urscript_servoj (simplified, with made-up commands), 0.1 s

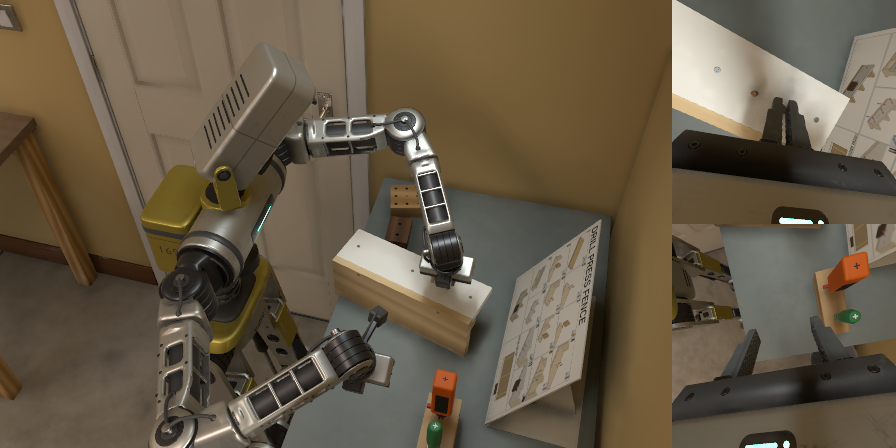R joints 96 70 -76 109 -63 90 -46, 390 -242 318, 0 42 -91, 100 0 0, 64. L joints 98 18 -109 85 -91 94 154, 478 130 163, 2 38 -93, 100 -3 1, 6. Torso joints 469. Base. Camera 598 -909 1445, -24 65 -73, 96 29 -5
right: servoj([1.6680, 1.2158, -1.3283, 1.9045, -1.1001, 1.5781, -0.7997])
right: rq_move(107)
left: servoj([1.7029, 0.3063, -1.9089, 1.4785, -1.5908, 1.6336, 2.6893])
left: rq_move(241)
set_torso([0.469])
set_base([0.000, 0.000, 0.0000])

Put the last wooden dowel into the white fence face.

right: servoj([1.6677, 1.2151, -1.3286, 1.9033, -1.1003, 1.5781, -0.8003])
left: servoj([1.6914, 0.3033, -1.9137, 1.4732, -1.5988, 1.6247, 2.6910])
left: rq_move(255)
set_base([0.000, 0.000, 0.0003])
